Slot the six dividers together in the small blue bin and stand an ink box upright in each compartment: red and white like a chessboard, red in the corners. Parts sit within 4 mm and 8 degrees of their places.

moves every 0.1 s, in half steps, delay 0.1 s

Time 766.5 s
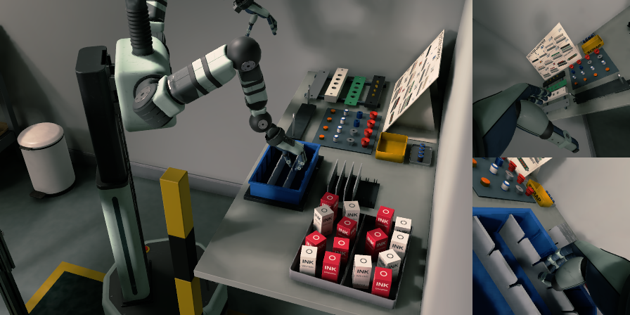C535 R538754589507600502598494483009t513528604i517551606m504549604r489547602e498645567 L516682693500600500401500485081t513510603i518411604m503411605r489410602e429623716

Ri500499500
hold
R497486499
R497466499
R497446499
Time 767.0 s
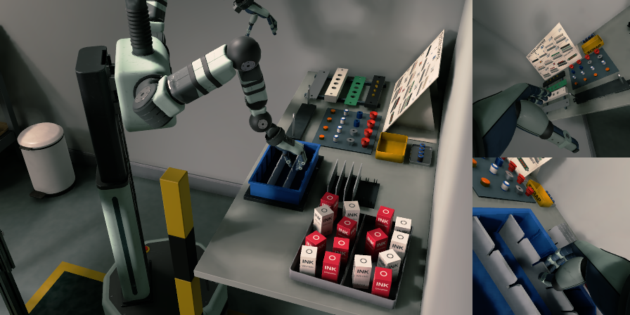C535 R538753589507600502598494483010t512528604i517551606m504550605r489551602e497644567 L516682693500600500401500485081t513510603i518411604m503411605r489410602e429623716

R497434499
R515438493
R539452485497500499500
R567470474497502499500
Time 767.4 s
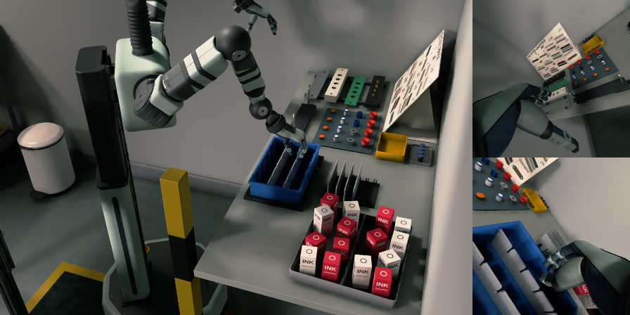C535 R538742589507600502598494483010t512528604i517551606m504550605r489551602e491635563 L516682693500600500401500485081t513510603i518411604m503411605r489410602e428623716

R590486467498502501500
R598502464498502501500
R594510466498502501500
R569522474
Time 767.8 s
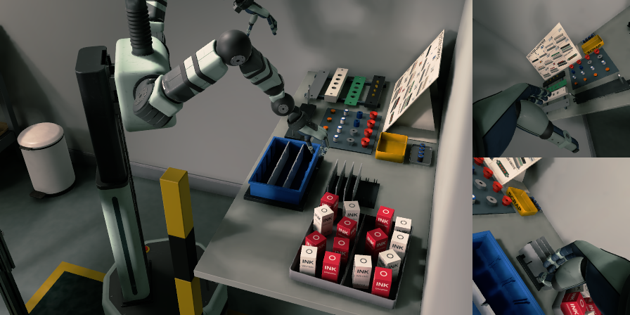C535 R557737582507600500598493482010t512528604i517551606m504550605r489551602e492638559 L516682693500600500401500485081t513510603i518411604m503411605r489410602e429623716

R537532486499502498500
R513528494
R502512499
hold
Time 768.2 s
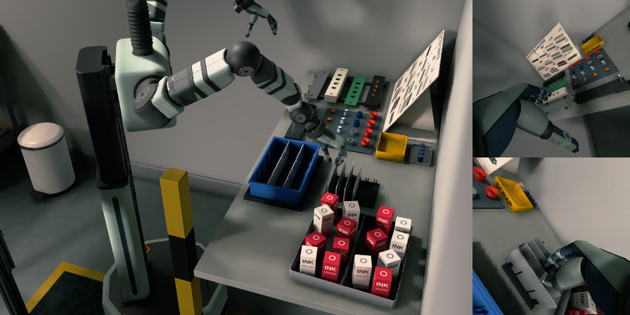C535 R568743578507600499598493481010t512528604i517551606m504550605r489551602e497645560 L516682693500600500401500485081t513510603i518411604m503411605r489410602e428623716

hold
R497502499
R499512496
R500524494
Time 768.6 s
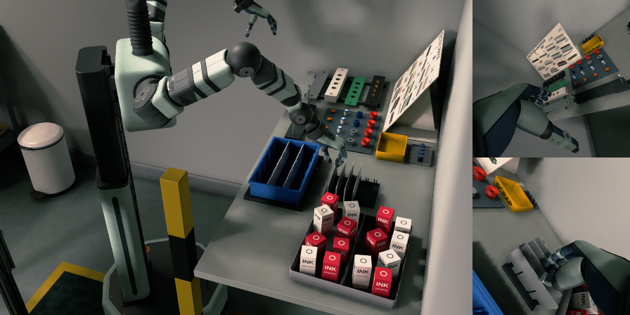C535 R568744578507600499598493481010t512528604i517551606m504550605r489551602e498646560 L516682693500600500401500485081t513510603i518411604m503411605r489410602e428623716

R498532494
R497532499
R497530499
R497524499
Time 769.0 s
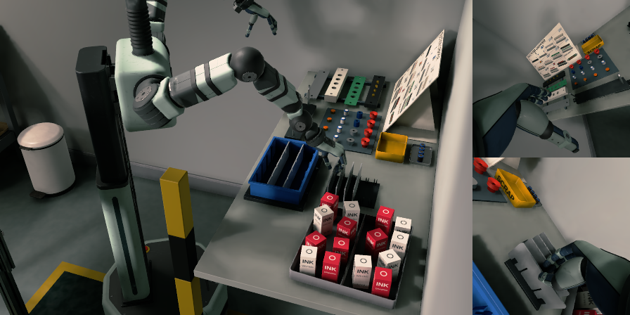C535 R568750577507600499598493481010t512528604i517551606m504550605r489551602e500650560 L516682693500600500401500485081t513510603i518411604m503411605r489410602e428623716

R497514499
R498504501
hold
Rm499501500
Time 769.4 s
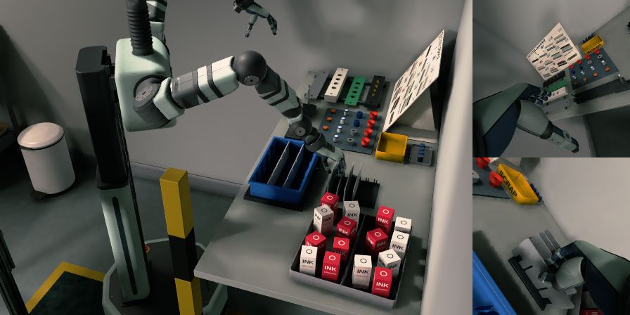C535 R568753577507600499598493481010t512528604i517551606m504550605r489551602e501652561 L516682693500600500401500485081t513510603i518411604m503411605r489410602e428623716

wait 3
R499500498m500501501
hold
Rm501502501
hold
hold
Rt500503500i500495500m500497500r500496500
Rt500504500i500494500m499495500r500495500
Ri500493499r500495500
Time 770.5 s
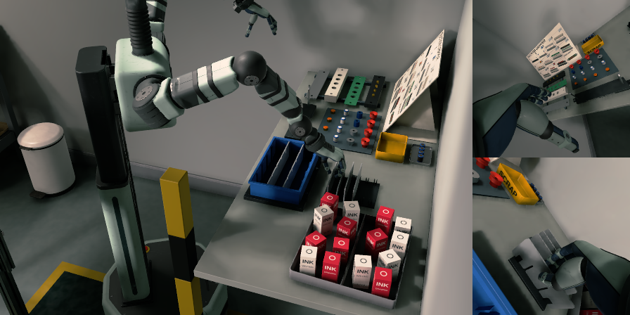C535 R568754577507600499598493481009t512528604i517550606m504549605r489551602e501652561 L516682693500600500401500485081t513510603i518411604m503411605r489410602e429623716

Rt500504500i500494499m500495500r500495500
Rt500501500i500498499m500499500r500494500
Rt501507498i500495498m500499499r500494500
Rt502513495i499492497m500498498
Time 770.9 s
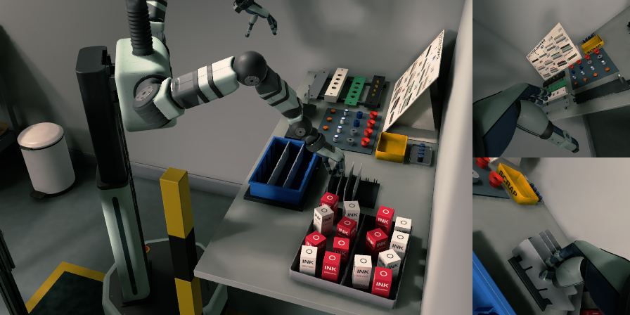C535 R568754577507600499598493481001t512531605i518545606m503544605r489544602e501653561 L516682693500600500401500485081t513510603i518411604m503411605r489410602e428623716

Rt502516493i499490496m500497498
Rr501497499
Rt501515494i499488495m501496498r501496498
hold
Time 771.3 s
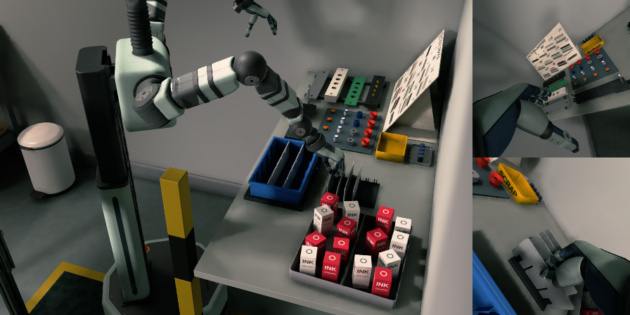C535 R568754577507600499598493481000t513533604i517545606m503544604r489541603e501653561 L516682693500600500401500485081t513510603i518411604m503411605r489410602e428623716

hold
Ri501489496m500497499
hold
R497490499
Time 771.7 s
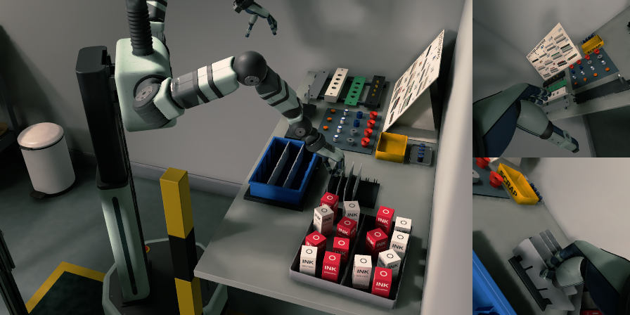C535 R568754577507600499598493481000t513533604i516544605m504543604r489540602e501653561 L516682693500600500401500485081t513510603i518411604m503411605r489410602e428623716

R497474499
R498460501
R498452501
R497436499
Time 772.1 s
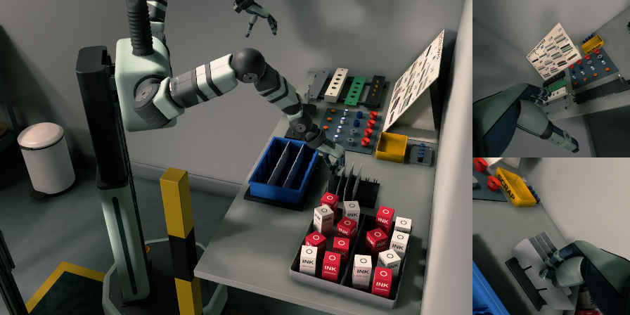C535 R568749577507600499598493481000t514533604i519544606m504542604r489540602e500649560 L516682693500600500401500485081t513510603i518411604m503411605r489410602e428623716

R497414499
R493412504500494500500e467454481
R485432511500482500500e468464472
R478456517503470501500e474474471
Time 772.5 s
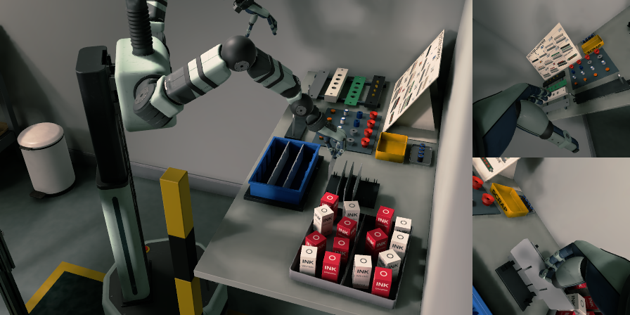C535 R568733577507600499598493482000t514533604i519544606m504542604r489540602e493640558 L516682693500600500401500485081t513510603i518411604m503411605r489410602e428623716

R475482521503464501500e482486470
R474496523503462501500
R473500526503462501500
R473500526503462501500t499516494m500498499
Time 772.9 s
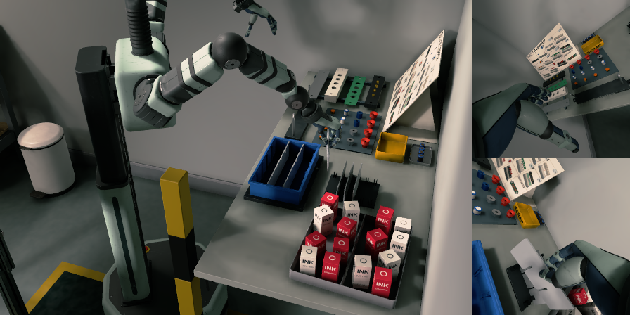C535 R563728582506600502600494507000t514533604i519544606m504542604r489540602e489636551 L516682693500600500401500485081t513510603i518411604m503411605r489410602e429623716

R472500524505462503500
R472498524505462503500
R472498524503462501500
R473500526503460501500
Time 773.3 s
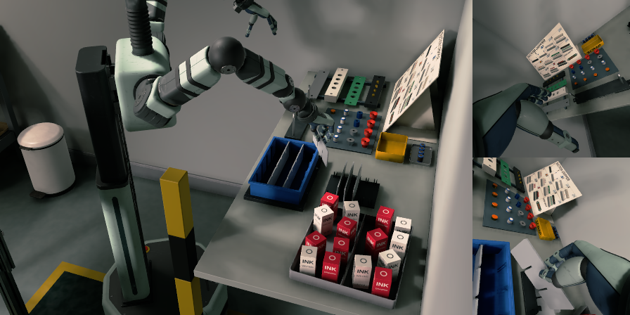C535 R557728588504600506594494535000t514533604i519544606m503542604r489540602e487636545 L516682693500600500401500485081t513510603i518411604m503411605r489410602e429623716

R473500526503462501500
R473500526504462501500
R473500526504462501500
R472500524503462501500
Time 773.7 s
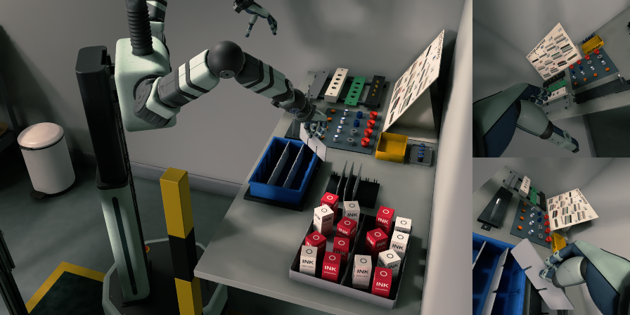C535 R552728594501600509580494560000t514533604i519544606m503542604r489540602e486637542 L516682693500600500401500485081t513510603i518411604m503411605r489410602e429623716

R472500524503462501500
R473500526503462503500
R473500526503462503500
R473498526503462501500
